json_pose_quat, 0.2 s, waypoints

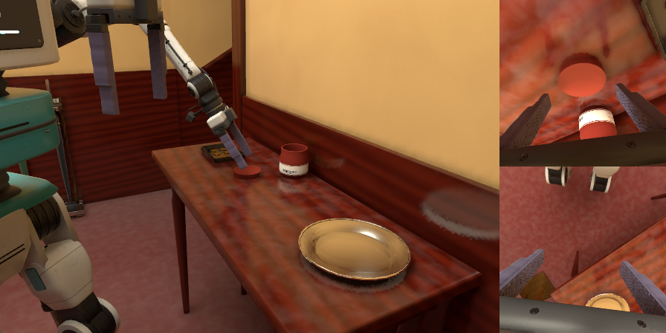R 367 65 332, 0 0 -100, 0 100 0, 128. L 373 575 56, 50 11 -86, -21 98 0, 110. Camera 751 -464 448, -31 88 -36, 94 33 0
{"right": {"position": [0.367, 0.065, 0.332], "rotation": [0.000, 0.000, -1.000, 0.000], "gripper": 0.128}, "left": {"position": [0.373, 0.575, 0.056], "rotation": [0.265, -0.102, 0.958, 0.029], "gripper": 0.110}}

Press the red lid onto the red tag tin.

{"right": {"position": [0.367, 0.064, 0.332]}, "left": {"position": [0.372, 0.574, 0.056], "rotation": [0.265, -0.101, 0.958, 0.029]}}
